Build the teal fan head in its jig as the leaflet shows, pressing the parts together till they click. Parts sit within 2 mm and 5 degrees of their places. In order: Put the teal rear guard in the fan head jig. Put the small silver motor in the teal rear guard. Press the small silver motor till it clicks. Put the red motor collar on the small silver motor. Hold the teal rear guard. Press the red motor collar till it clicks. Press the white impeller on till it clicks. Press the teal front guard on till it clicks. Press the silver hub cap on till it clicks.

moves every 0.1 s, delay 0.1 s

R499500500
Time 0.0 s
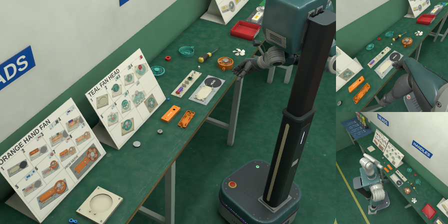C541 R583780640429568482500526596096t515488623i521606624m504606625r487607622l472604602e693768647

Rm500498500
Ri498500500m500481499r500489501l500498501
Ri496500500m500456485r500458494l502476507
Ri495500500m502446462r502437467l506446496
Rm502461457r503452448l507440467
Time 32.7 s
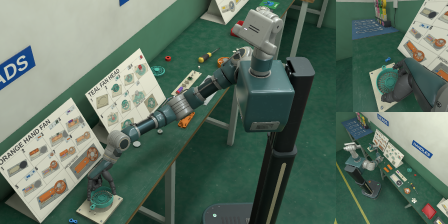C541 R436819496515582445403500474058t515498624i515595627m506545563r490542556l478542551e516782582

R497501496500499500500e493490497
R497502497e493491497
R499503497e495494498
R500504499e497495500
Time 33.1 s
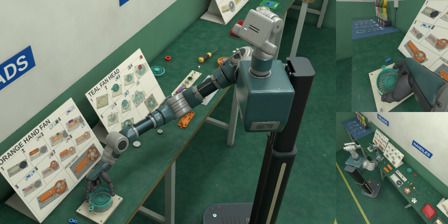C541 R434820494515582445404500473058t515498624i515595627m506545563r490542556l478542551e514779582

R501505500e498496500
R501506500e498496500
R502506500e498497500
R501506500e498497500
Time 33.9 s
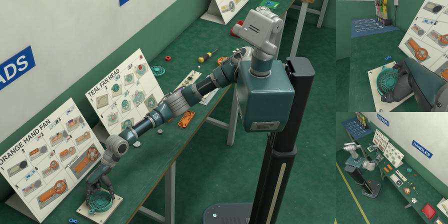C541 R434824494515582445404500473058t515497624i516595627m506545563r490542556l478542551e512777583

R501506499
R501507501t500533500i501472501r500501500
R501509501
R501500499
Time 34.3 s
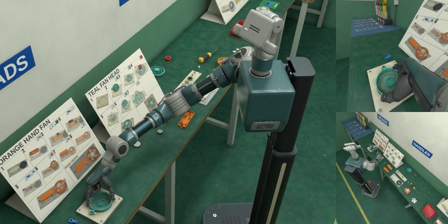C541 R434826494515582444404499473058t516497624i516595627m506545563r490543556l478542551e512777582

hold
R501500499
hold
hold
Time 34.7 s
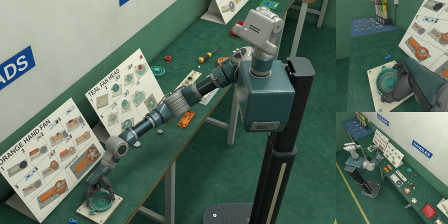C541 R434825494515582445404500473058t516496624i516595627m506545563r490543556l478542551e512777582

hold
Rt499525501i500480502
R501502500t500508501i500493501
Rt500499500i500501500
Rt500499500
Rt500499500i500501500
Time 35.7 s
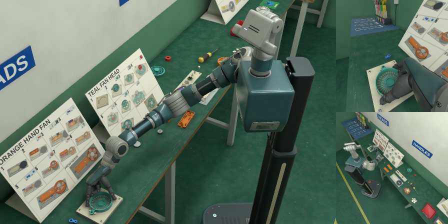C541 R434826494515582445404500473068t516490624i516600626m506545564r490543557l478541551e512777582

R503499499t499500500i499503499m500500506r500499503l500499503
Rm500499505r500497504l500501504
R502500500m500499504r500498504l500500503
hold
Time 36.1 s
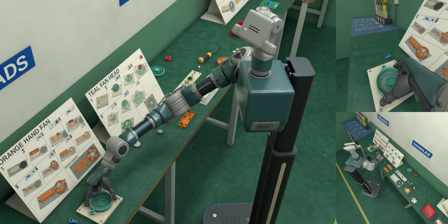C541 R434826494515582445404500473070t515489623i515604624m506543573r490539563l478540557e512777582

Rm500500501l500500501
R502495500m500500501r500501501l500500501
R502487500r500501501
R505478506500502500500t500505501i500495501l501499501
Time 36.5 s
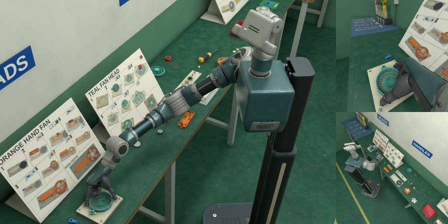C541 R435824494515582445404500473070t515489623i515604624m506543574r490540565l478540559e512777584

R512473516500505500500t500510501i500489501
R520475529500509500500t500513501i500487501
R527481540500513500500t500511500i500488500
R531487546500516500500t500510500i500489500
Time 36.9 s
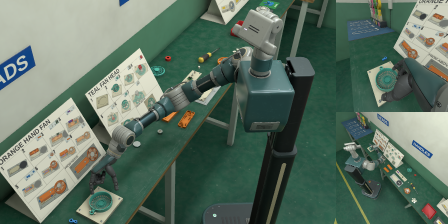C541 R441815505508582443401499485048t515503625i515589626m506543574r490540566l479539559e515781600

R532493548500518499500t500510500i500489500
R532496546499518499500t500511500i500489500
R531499544499519499500t500510500i500495500e533518535
R529501542499519500500t500508500i500495500e533515530
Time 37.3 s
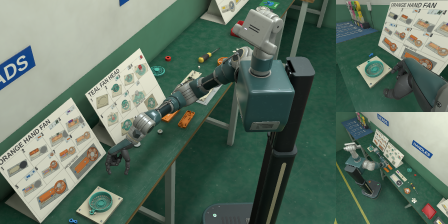C541 R453812524493581442401500511029t515516625i515576626m506543574r490540566l479539559e528790616

R528501541499519500500t500503499i501492499m500500499e533514526
R528501540499519500500t500499500i500497500m500501500e533513522
R528501539500520499500t500501500i500498500m500501500e531511519
R527502538501520499500t501512498i501490498m500500499r500500499l500500499
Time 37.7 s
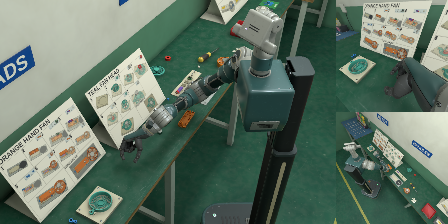C541 R464812541478580445407500537025t515518625i515572625m506544574r490540566l479539559e542795626

R526501538502520499500t500503500i500501500m500500501r500500501l500500501
R526501538502519499500m500500501r500500501l500500501
R526501538503519498500i499506501
R527501538504519497500e521502511
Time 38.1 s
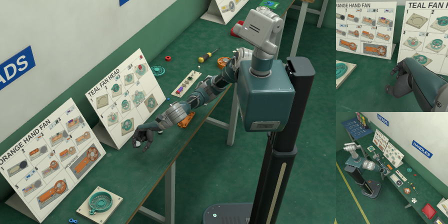C541 R474812557465581454421500561021t515522624i515572625m506544574r490540566l479539560e553798631

R527501539504520496500t500499500e519500511
R528501540504519496500e520499512
R529502542503519496500e522499513
R529502544503519496500e524497516
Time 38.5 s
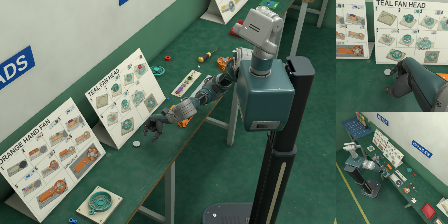C541 R483812572458584466437500578022t515521624i515572626m506544575r490540566l479539560e559798635

R530503545503519496500e526494519
R529505543502517497500e527490520
R526507538502514498500
R520508530502510498500
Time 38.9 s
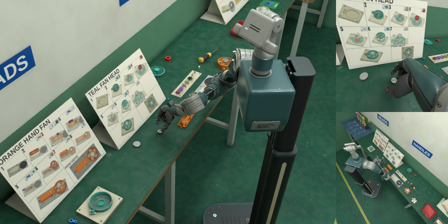C541 R496814592455587480460500592022t515521624i515572626m506544575r490540566l479539560e572794644

R513508519501506499500
R507507510500504499500
hold
hold
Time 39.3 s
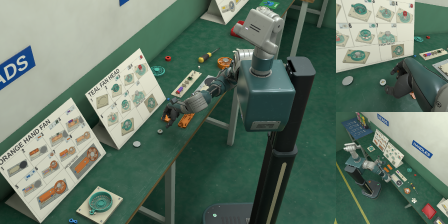C541 R499816598455587483466500594022t515521624i515572626m506544575r490540566l479539560e577792647

R501500499
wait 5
R499500498
hold
hold
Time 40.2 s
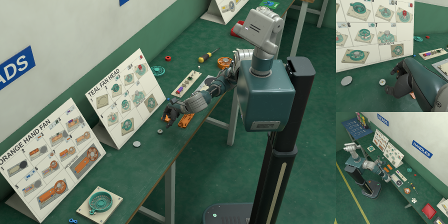C541 R499816598455588483466500594022t515521624i515572626m506544575r490540566l479539560e577792647

hold
R499504498
R496509497
R492514496
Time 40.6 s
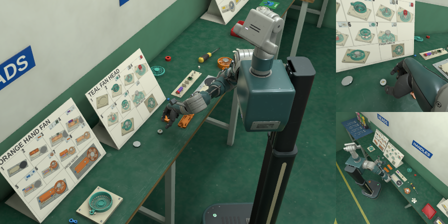C541 R498818598455588483466500594022t515521624i515572626m506544575r490540566l479539560e577793646

R490517495e497503496
R490519495e496503496
R492518496
R494513497
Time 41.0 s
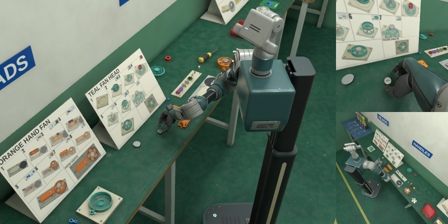C541 R494826596455588483466500594022t515521624i515572626m506544575r490540566l479539560e575795644

R496508497
R498504498
hold
hold
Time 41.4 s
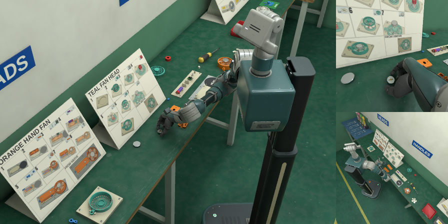C541 R492828596455588483466500594022t515521624i515572626m506544575r490540566l479539560e575796643

hold
Rt500506500i500494500
Rt500512500i500488500
Rt500512500i501487500
Rt500506500i500496500
Rt501515495i502484494m500500498r500500498l500500498
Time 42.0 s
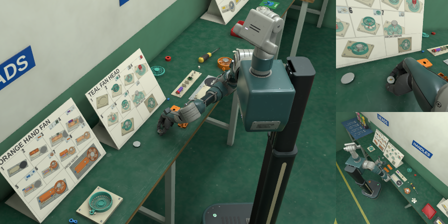C541 R492828596455588483466500594010t515529625i515564627m506544575r490540566l479539560e575796643

R501500499t504531486i506469485m500500497r500500497
Rt505541478i508460476m500500497l501500497
Ri508462478m500500497r500500497
Rt505542478i509460477m500500497r500500497l501501497
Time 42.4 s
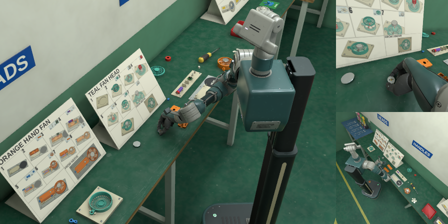C541 R492828596455588483466500594007t516531624i516562625m506544572r490540564l479539557e575796643

Rt505541478m500500497r500500497
Rt505540479m500500497r500500497l500500498
Ri509459476m500500497r500500497l500500498
hold
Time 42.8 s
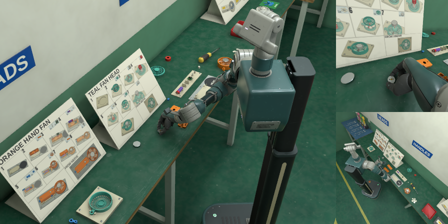C541 R492828596455588483466500594007t515532624i515563625m506544568r491540560l479540554e575796643

R501495499m500500497r499501498l500501498
R501488499
R497478494500499500500m500500497
R492471485501496500500m500501498r500501499l500501499
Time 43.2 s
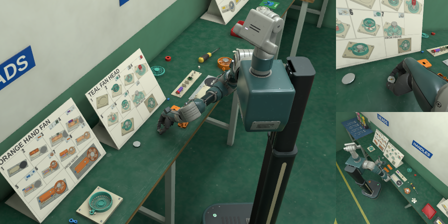C541 R492825595455588483466500594007t515532624i515563625m507544564r490541557l479541552e574796642

R485471472500493501500e472506485
R479477461500491502500e467508479
R475484454499489502500r500501499e467508475
R474489452498487503500e471507474
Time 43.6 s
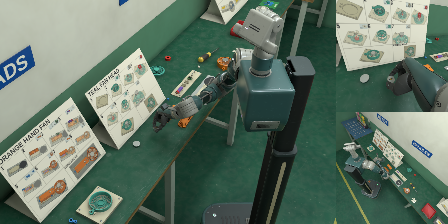C541 R485815583455587479457500590007t516532624i515563625m507545563r490541557l478542551e561799634

R474494451497485504500e475505477
R474497451497484505500e478503479
R473499451497484505500e479501480
R473500451496484504500e479499481
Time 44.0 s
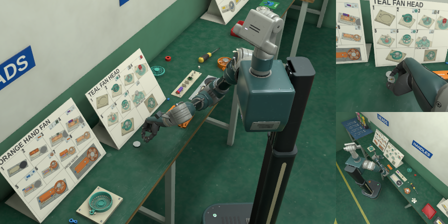C541 R474813563457584467439500579007t516532624i515563625m507545563r490542556l478542551e551801624

R473500451497483503500e477498481
R473500451498483502500e475496480
R473499451499483500500e472493477
R472499450501483499500e469490474
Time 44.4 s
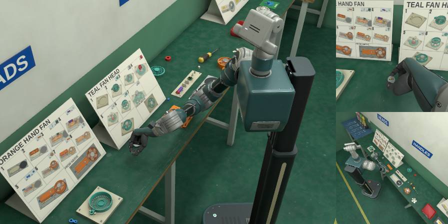C541 R463813543463581455422500563007t516532624i515563625m507545563r490542556l478542551e540799615

R472499450503483499500e468487471
R472500450504483498500e467485468
R472500450504484498500e469482466
R472501450504485498500e470480463
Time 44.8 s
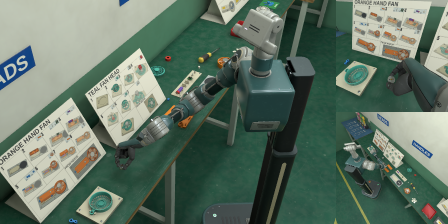C541 R451813523477584452410500543007t516532624i515563625m507545563r490542556l478542551e527793602

R472503450504486499500
R473507451503487499500
R476511456501488500500
R481516463501491500500e484478469
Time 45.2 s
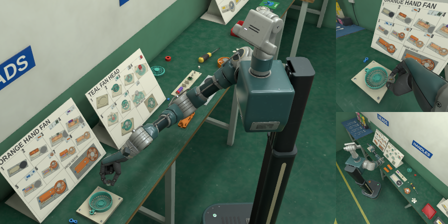C541 R441814505487587453404500527007t516532624i515563625m507545563r490542556l478542551e519787589

R487519475500494500500e486479480
R492517488e489484491
R498514498e495492499
hold
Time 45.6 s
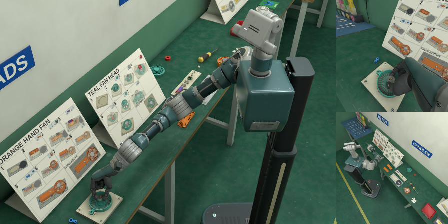C541 R435821494492588452401500517007t516532624i515563625m507545563r490542556l478542551e514779580

hold
R501500500
hold
hold
hold
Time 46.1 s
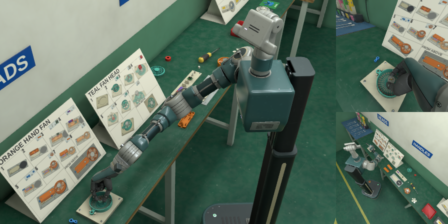C541 R435823494492587452402500517007t516532624i515563625m507545563r490542556l478542551e513778580

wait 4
R501500500
R501502499e498497499
R501504499e496495499
R500505499e496495500
R500505500e497496500
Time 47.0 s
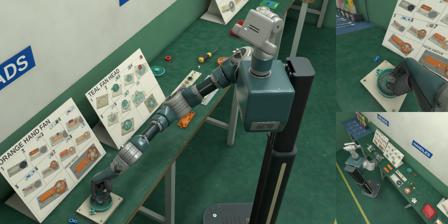C541 R435824494492587452402500517007t516532624i515563625m507545563r490542556l478542551e512777580

R501506500e497496499
R501505500e497496499
R501505500e497496499
R501506500e498496499
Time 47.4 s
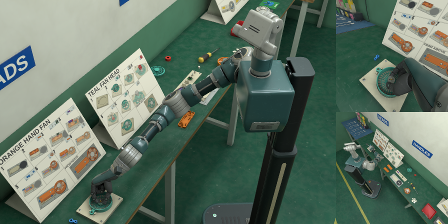C541 R435826494492587452401500517007t516532624i515563625m507545563r490542556l478542551e511775581

R502507501e498496499
R502509501501500500500e498497499
R502511501e498498498
R502513501e499499498
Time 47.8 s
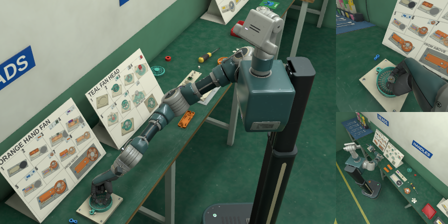C541 R435827494491587452401499517007t517532624i515563625m507545563r490542556l478542551e510773581

R502515502e500499498
R502517502e500499497
R502519502e500500497
R500500499501500499500e501501500
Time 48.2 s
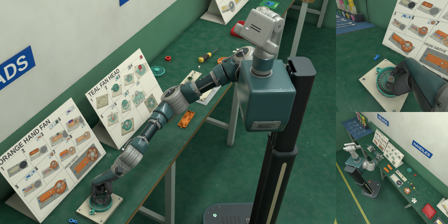C541 R435827494490587451401498517007t518532624i516563625m507545563r490542556l478542551e509771581

R501500499e502503500
hold
hold
hold
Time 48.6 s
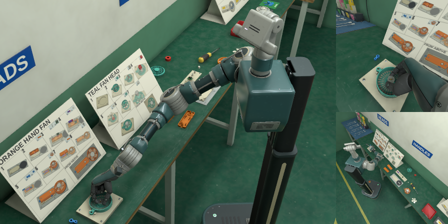C541 R435827494491587452401499517007t518532624i515563625m507545563r490542556l478542551e509772581

hold
R502501500
R502500501501501499500
R501499501
R501501500
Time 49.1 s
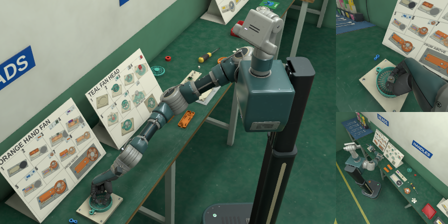C541 R435827494491587452401500517007t518532624i515563625m507545563r490542556l478542551e509772581

R501504500
R502506500
R502508501
R502510501e500501498
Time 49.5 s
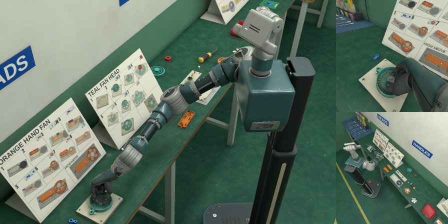C541 R435827494491587452402500517007t518532624i515563625m507545563r490542556l478542551e509772581

R502512501e499499498
R502514501e499498498
R502517501e501500496
R503519502e502503497
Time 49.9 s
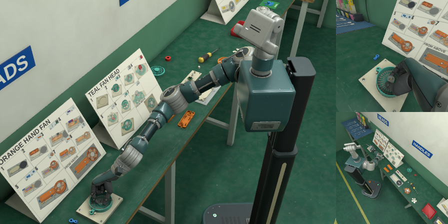C541 R435827494490587451401499517007t519532624i516563624m507545563r490542556l478542551e508770581

R503521502
R499501499500500500500
R501501499501500498500
hold
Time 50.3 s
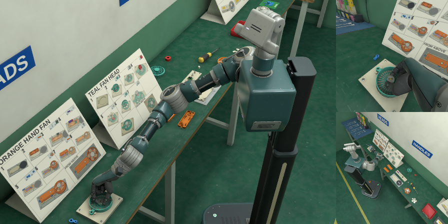C541 R435827494490587451401498517007t520532624i515562624m507545563r490542556l478542551e508770582

hold
hold
hold
R502502500t501536483i508463481r500501500
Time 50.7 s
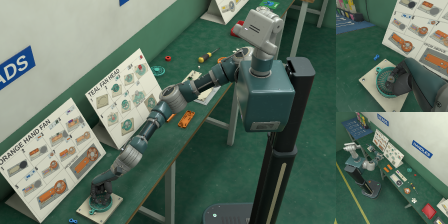C541 R435827494491587452401499517007t519532624i515563624m507545563r490542556l478542551e508770582

R502501500t500518494i503482494
R502501500t500499500i500499500r500499500
R502500500t500499500i500501500r500499500
Rt500499500i500501500
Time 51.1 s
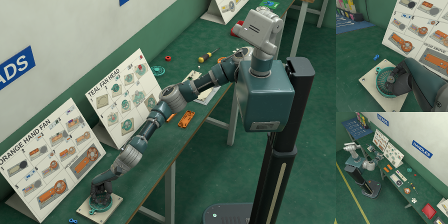C541 R435827494491587452401500517010t520530624i515564625m507545563r490542556l478542551e508770582

Rt500499500i500502500
Rt500497500i500503500
Rt498493500i500507500m500499505r500500503l500499501
Rt497495500i500508500m500498507r500499504l500498505
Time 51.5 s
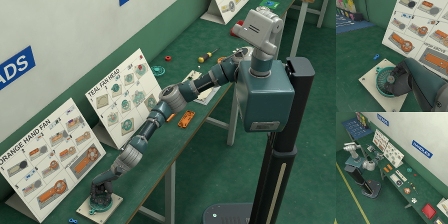C541 R435827494491587452401500517016t519526624i515568625m507545564r490542557l478541552e508770582

Rt497497500i500508500m500498507r500499507l500499504
Rt498500500m500500506
Rt498500500r500500504l500500502
Ri500500501m500500503r500500503l501499504
